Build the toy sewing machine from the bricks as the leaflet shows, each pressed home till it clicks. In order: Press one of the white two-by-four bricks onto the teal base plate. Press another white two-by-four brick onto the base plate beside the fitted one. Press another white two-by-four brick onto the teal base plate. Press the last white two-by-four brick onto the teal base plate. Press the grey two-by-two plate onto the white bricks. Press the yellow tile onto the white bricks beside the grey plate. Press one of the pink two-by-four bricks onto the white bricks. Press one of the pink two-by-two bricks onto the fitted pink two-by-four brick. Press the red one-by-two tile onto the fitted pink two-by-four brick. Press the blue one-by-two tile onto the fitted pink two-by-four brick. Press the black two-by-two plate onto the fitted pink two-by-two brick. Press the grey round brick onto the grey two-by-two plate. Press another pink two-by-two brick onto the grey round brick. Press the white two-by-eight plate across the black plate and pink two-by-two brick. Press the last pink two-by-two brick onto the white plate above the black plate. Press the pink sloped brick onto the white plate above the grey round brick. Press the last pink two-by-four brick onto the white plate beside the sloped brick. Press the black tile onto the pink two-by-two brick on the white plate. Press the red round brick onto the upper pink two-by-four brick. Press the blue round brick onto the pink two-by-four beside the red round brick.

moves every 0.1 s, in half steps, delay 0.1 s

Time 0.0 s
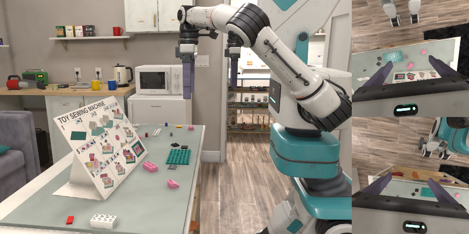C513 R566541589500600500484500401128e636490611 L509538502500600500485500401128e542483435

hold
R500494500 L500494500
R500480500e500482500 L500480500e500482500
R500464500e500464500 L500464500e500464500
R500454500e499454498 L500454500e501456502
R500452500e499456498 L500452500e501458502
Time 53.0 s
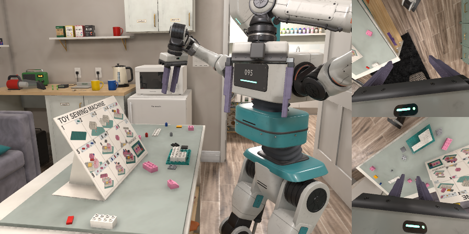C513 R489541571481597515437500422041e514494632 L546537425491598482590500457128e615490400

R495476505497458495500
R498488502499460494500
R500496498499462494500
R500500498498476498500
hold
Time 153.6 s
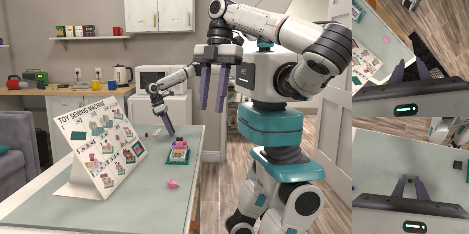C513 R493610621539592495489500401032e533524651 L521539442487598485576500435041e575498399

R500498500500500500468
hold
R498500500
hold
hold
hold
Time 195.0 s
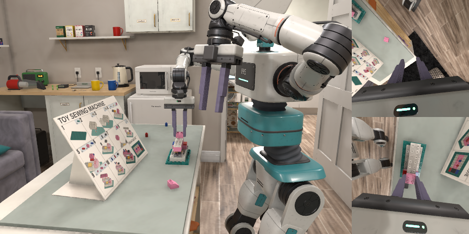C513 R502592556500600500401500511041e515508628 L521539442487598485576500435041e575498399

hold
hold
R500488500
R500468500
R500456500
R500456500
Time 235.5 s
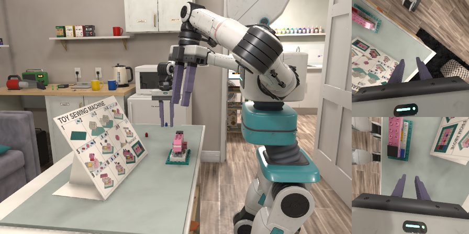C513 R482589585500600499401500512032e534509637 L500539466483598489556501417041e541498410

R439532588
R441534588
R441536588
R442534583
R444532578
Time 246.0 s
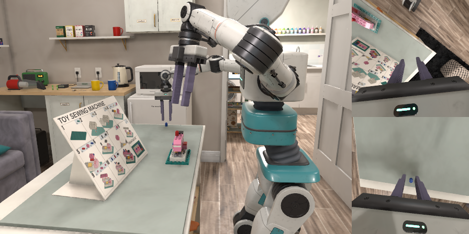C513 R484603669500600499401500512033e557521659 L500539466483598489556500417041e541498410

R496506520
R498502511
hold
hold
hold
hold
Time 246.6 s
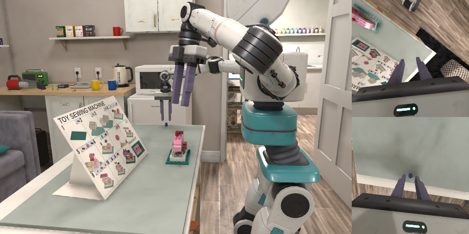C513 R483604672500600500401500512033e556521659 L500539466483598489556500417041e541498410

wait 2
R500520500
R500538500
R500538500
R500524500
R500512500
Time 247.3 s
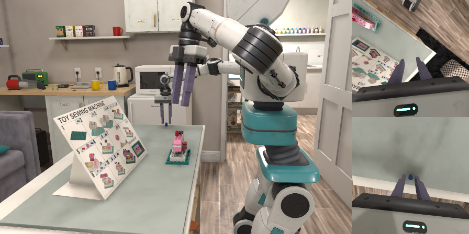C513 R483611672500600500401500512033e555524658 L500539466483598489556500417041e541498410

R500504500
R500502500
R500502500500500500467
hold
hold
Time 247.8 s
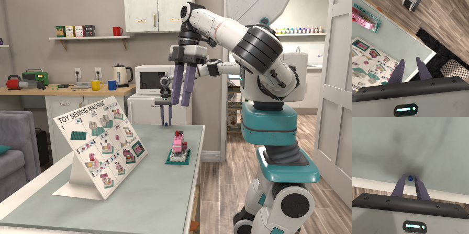C513 R483611672500600500401500512031e555525658 L500539466483598489556500417041e541498410

hold
hold
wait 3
R501480489
R504460473
R506452445
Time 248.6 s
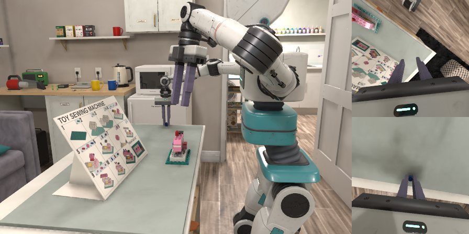C513 R483609670500600500401500512015e556523659 L500539466483598489556500417041e541498410

R509456416
R511460401
R511462397e502474499
R512466394e492476494
R512470392499500498500e486480490
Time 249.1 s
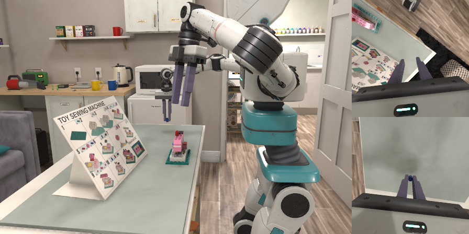C513 R486596643500600500401500512015e559516660 L500539466483598489556500417041e541498410

R512472392e483480487
R512472392
R512472392
R510474393
R512476392
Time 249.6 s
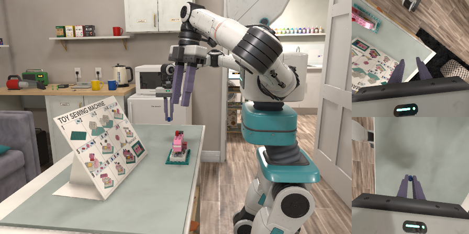C513 R489589614500600501401500512015e552511655 L500539466483598489556500417041e541498410

R512476392
R512476392e458474457
R512478392
R511478390
R511480390
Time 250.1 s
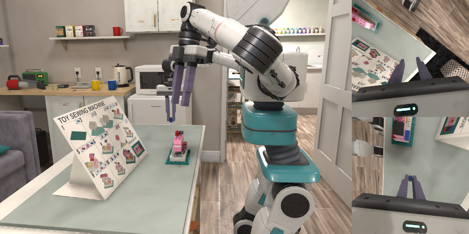C513 R492583588500600501401500512015e540505642 L500539466483598489556500417041e541498410

R512482392
R512482392
R509484391
R509488391e464484419
R510492395
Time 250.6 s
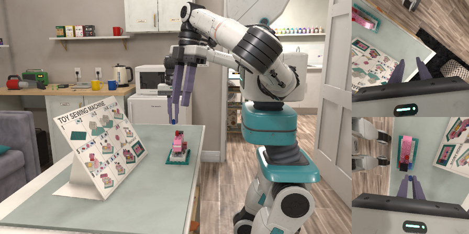C513 R495578558501600501401500512015e528502622 L500539466483598489556500417041e541498410

R511500403
R508518430
R503534461
R501534485
R501524496
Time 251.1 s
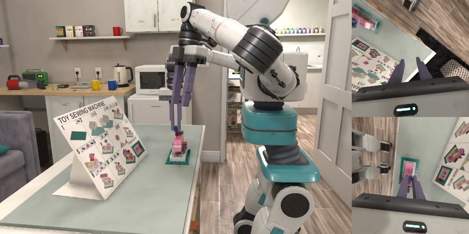C513 R498583539500600500401500512015e523504608 L500539466483598489556500417041e541498410

R500512500
R500506500
hold
hold
hold
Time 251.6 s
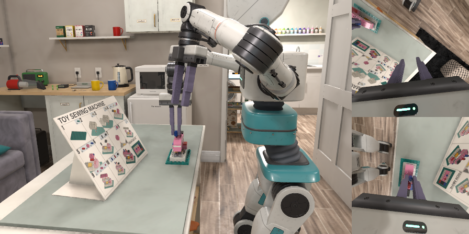C513 R497585539500600500401500512015e523505608 L500539466483598489556500417041e541498410

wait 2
R501504502
R501506502
R500506500
R500506500
R500508500
R500508500
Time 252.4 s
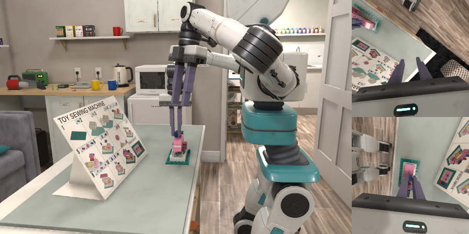C513 R497587539500600500401500512015e523506608 L500539466483598489556500417041e541498410

R500510500
R500512500
hold
hold
R500504500
R500502500
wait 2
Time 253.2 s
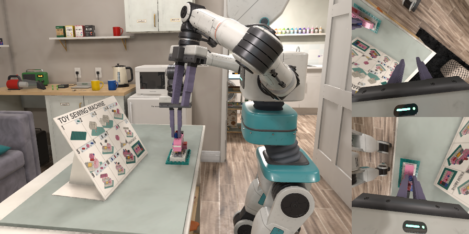C513 R497588539500600500401500512015e522506608 L500539466483598489556500417041e541498410

R500502500500500500510
hold
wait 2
R500486500
R500464500
R503444516503496501540
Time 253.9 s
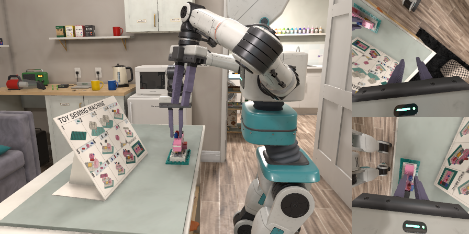C513 R498586539500600500401500512025e523504608 L500539466483598489556500417041e541498410

R514432540503490501540
R520432565504486499540
R528440581504486499525e536466568
R529448590504484499500e542472574
R531452591506482498500e547478575
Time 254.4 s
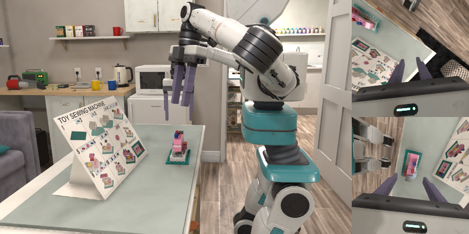C513 R502569554499600503400499502090e531496624 L500539466483598489556500417041e541498410

R532454593506482498500
R531454595506480500500
R531456597506478500500
R531458597508478499500
R531458597508478499500
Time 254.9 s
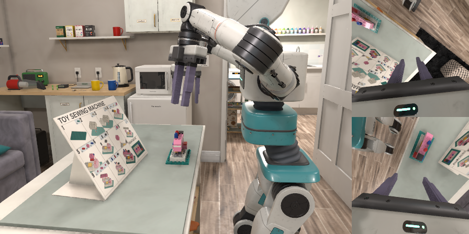C513 R512555582497600507402499481090e547494644 L500539466483598489556501417041e541498410

R531458597506478500500e569504559
R531460597506478500500e571506554
R531460597506478500500e571512547
R527462592506478500500e567516542
R525466585506480500500e567508534
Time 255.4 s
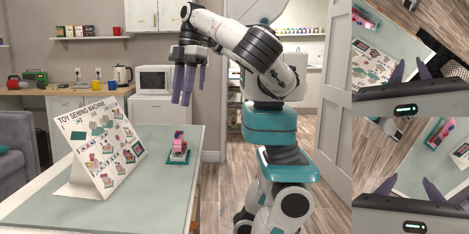C513 R519545605495599511407499462090e566497659 L500539466483598489556501417041e541498410

R523472573507480502500e559504524
R517478556507480502500e544510519
R511486538507482502500e527510512
R504492524504484501500
R502496512504484501500
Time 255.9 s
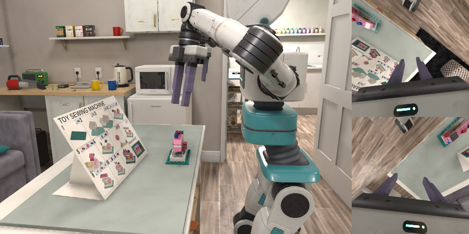C513 R524539621490598514416499446090e578499664 L500539466483598489556500417041e541498410

R500498506505484502500
R499498503503488503500
hold
hold
hold
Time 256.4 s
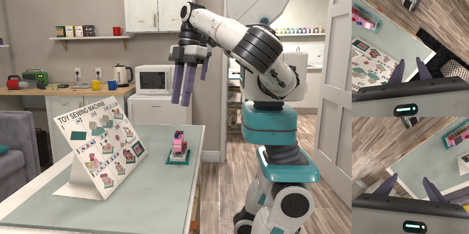C513 R524538622487598515422499438090e579500664 L500539466483598489556500417041e541498410

hold
hold
hold
hold
hold
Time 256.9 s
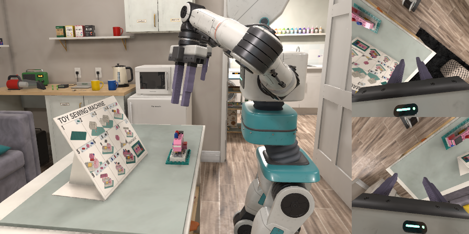C513 R524539622487598515422500438090e579500664 L500539466483598489556500417041e541498410

hold
hold
hold
hold
hold
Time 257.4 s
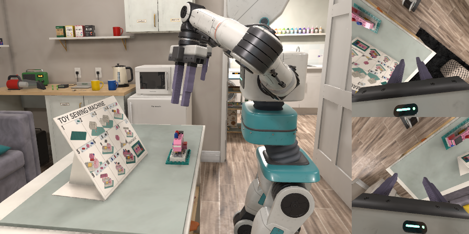C513 R524539622487598515422500438090e579500664 L500539466483598489556500417041e541498410

done
